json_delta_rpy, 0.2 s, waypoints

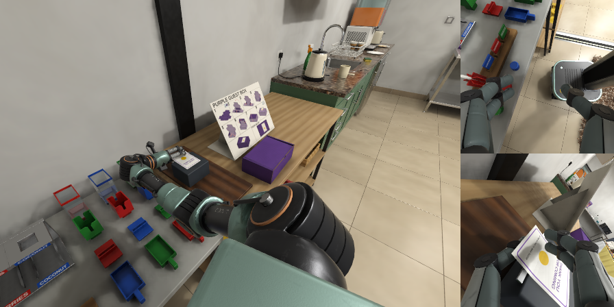R 588 -611 898, -11 -93 -35, -68 -19 71, 21, tips 0 -20 145, 12 18 147, -12 19 146. L 357 187 932, 6 -59 -80, -100 0 -7, 71, tips 0 45 145, 12 -44 147, -12 -43 147. Base. Head -65 37. Camera 90 -79 1427, 34 -72 -60, -91 -42 0

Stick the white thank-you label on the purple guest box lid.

{"right": {"position": {"x": 4.9, "y": 1.7, "z": 3.9}, "grip": 0.10, "thumb": {"thumb_x": 0.0, "thumb_y": 5.0, "thumb_z": 0.0}, "index": {"index_x": 0.0, "index_y": -5.0, "index_z": 0.0}, "middle": {"middle_x": 0.0, "middle_y": -5.0, "middle_z": 0.0}}, "left": {"position": {"x": 0.0, "y": 0.0, "z": -0.1}, "thumb": {"thumb_x": 0.0, "thumb_y": -0.3, "thumb_z": 0.0}, "index": {"index_x": 0.0, "index_y": -0.4, "index_z": 0.0}, "middle": {"middle_x": 0.0, "middle_y": 0.4, "middle_z": 0.0}}, "base": {"forward": 0.0, "left": -0.1, "turn_left": 0.0}}
